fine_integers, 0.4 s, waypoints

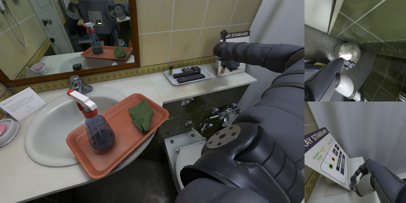R 324 -863 915, 41 -50 -76, -77 -64 0, 6, tips 15 31 124, 16 60 125, 7 44 67, -9 40 60, -21 39 54. L 260 243 483, 69 -70 -20, -22 -46 86, 96, tips 15 12 123, 21 -106 124, 4 -106 125, -13 -107 122, -28 -104 102. Base. Head -44 43. Camera 110 -57 1286, 53 -51 -68, -69 -72 0
32354,-86254,91522,24442,-11479,8934,562,1498,3120,12403,1559,6010,12489,674,4354,6733,-950,4025,5961,-2050,3893,5412,25983,24320,48287,18444,2643,9061,9600,1507,1197,12309,2110,-10566,12423,398,-10620,12530,-1254,-10691,12154,-2814,-10438,10222,0,0,0,-7658,7486

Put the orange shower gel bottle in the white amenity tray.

41288,-80559,92306,27934,-5130,10235,0,1619,4227,12131,1714,4957,12117,674,4354,6433,-950,4125,5661,-2050,3993,5213,25984,24313,48293,18446,2643,9059,9600,1503,1195,12310,2112,-10563,12425,398,-10616,12531,-1257,-10692,12153,-2816,-10435,10223,-4,-1,-4,-7635,7478
